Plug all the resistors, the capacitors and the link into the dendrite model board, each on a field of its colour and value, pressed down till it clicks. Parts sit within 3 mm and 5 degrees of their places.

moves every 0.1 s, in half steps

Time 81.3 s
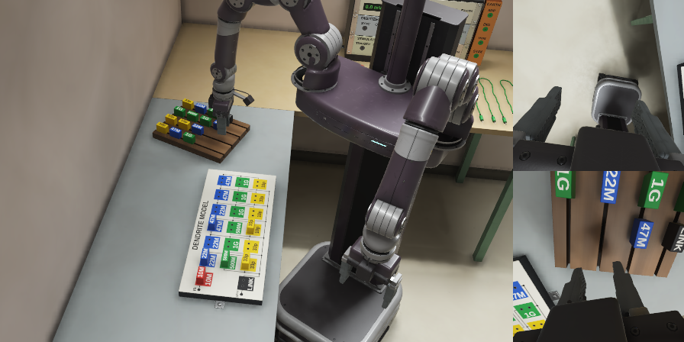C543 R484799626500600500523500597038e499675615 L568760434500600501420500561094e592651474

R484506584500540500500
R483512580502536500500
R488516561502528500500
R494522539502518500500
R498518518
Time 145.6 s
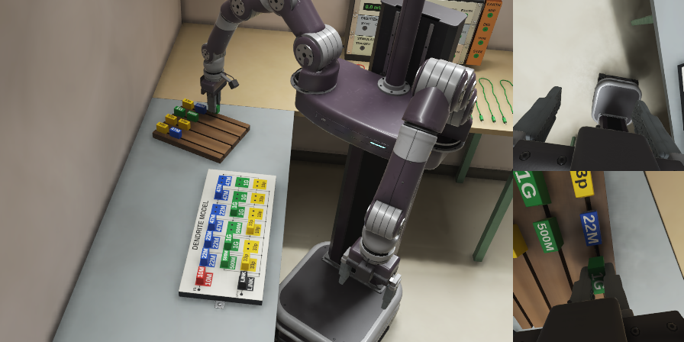C543 R475803659500600500543500590018e502690632 L568760434501600501420500561094e592652474

R508438473500466500500
R514456451500464498500
R516474436500462498500
R516486430498462500500
R518494428498462500500
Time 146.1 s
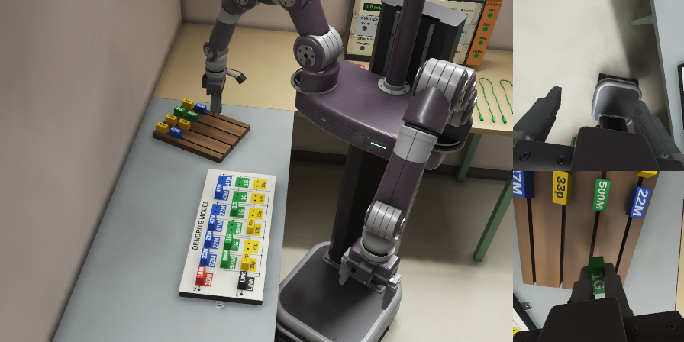C543 R478795644500600501510499599018e504677624 L568760434501600501420500561094e592652474

R520496428498464500500
R519498426498464500500
R519498426498462500500
R520498428500462500500
R520498428500464500500
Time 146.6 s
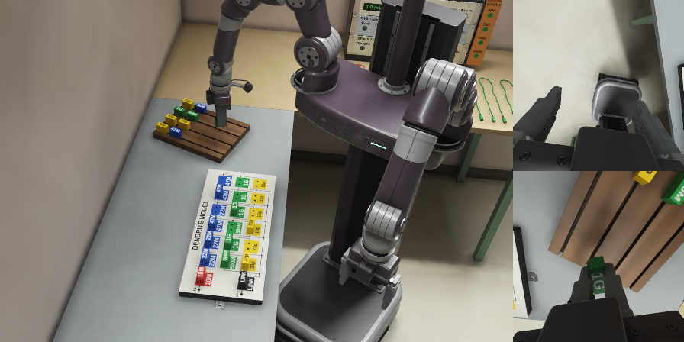C543 R482795626500600501479499598018e503672613 L568760434501600501420500561094e592652474

R520498428498464500500
R518498428498464500500
R518498428498464500500
R518498428498462500500
R518500428498462500500
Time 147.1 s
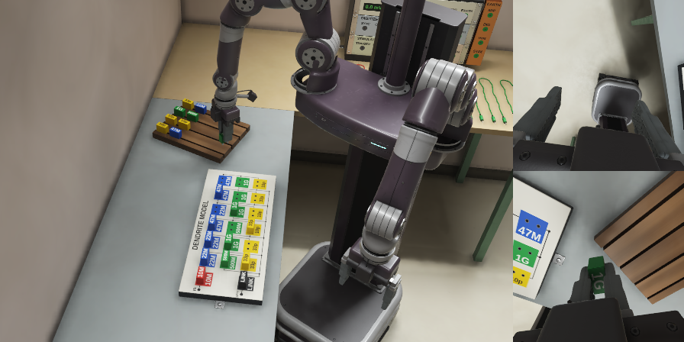C543 R487795605500600500444500583018e502670601 L568760434501600501420500561094e592652474

R518500428498464500500
R520498428500464500500
R518498428500464500500
R518498428498462500500
R518498428498462500500
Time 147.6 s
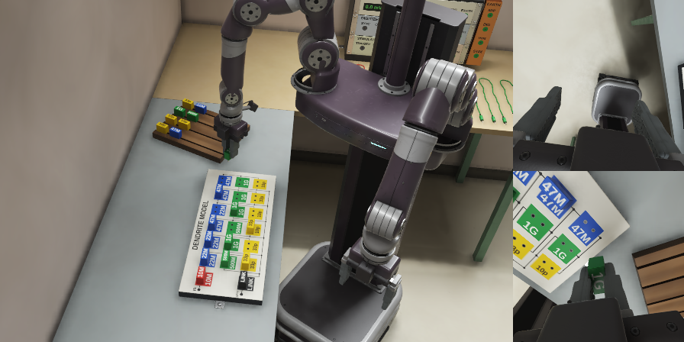C543 R491795587500600501421500561018e503669586 L568760434501600501420500561094e592652474

R518500428498464500500
R515500426500464500500
R518504428500464500500
R518508428500462500500
R516518436500464500500e486516435 Le500500500
